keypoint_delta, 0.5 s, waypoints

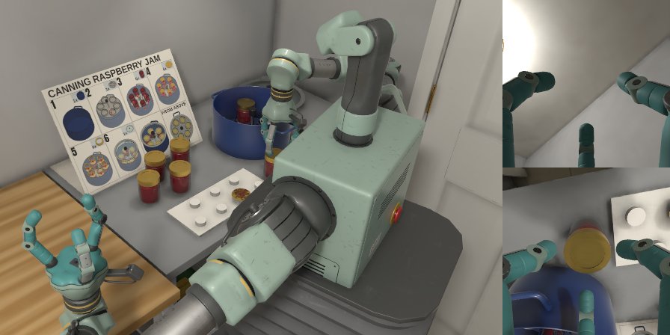R 118 815 1253, 0 100 0, -99 0 -11, 68, tips 0 -42 146, 37 21 146, -37 21 146. L -240 532 588, 0 -100 0, 43 0 90, 72, tips 0 43 147, 38 -22 147, -39 -22 147. Base. Camera 926, 3 58 81, 100 -6 0

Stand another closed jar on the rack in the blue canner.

R500538501504499500495499497t500501500i500500499m499500500 L500500500503500504499500496t500499500i500500500m501500500 B500500500
